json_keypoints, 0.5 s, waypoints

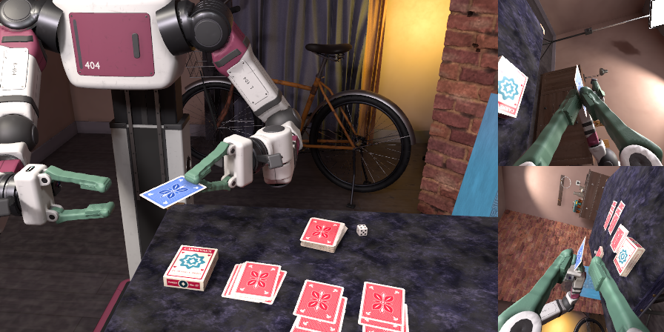R 514 112 150, -2 100 -1, -3 -1 -100, 26. L 438 242 147, 80 -60 -4, 5 0 100, 0. Camera 1128 398 481, -91 -9 -40, -9 100 0
{"right": {"points": [516.7, -7.8, 151.1, 514.7, 112.4, 173.0, 513.4, 112.0, 127.0]}, "left": {"points": [342.6, 314.6, 151.4, 438.8, 242.3, 156.5, 437.8, 242.4, 136.5]}}

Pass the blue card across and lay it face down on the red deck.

{"right": {"points": [517.0, -39.5, 151.1, 514.9, 80.7, 173.1, 513.6, 80.3, 127.1]}, "left": {"points": [282.2, 417.3, 136.5, 383.4, 353.0, 125.6, 379.9, 353.9, 105.9]}}
